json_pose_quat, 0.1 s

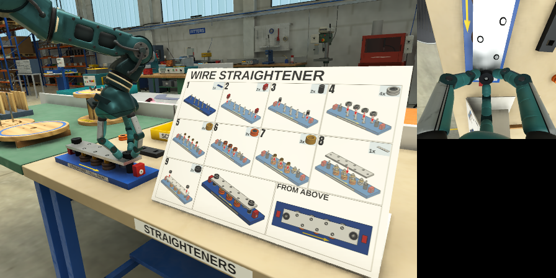R 552 -14 74, 9 -1 -100, 98 -15 10, 27, tips 0 -22 153, 19 11 153, -18 11 153. Base. Camera 314 -684 295, 57 77 -28, 80 -60 -5
{"arm": {"position": [0.552, -0.014, 0.074], "rotation": [0.036, 0.756, 0.652, 0.032], "gripper": 0.027, "thumb": [0.000, -0.022, 0.153], "index": [0.019, 0.011, 0.153], "middle": [-0.018, 0.011, 0.153]}, "base": [0.000, 0.000, 0.000]}

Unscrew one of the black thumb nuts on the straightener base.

{"arm": {"rotation": [0.031, 0.662, 0.748, 0.036], "gripper": 0.010, "thumb": [0.000, -0.007, 0.147], "index": [-0.001, 0.000, 0.143], "middle": [-0.001, 0.001, 0.144]}}
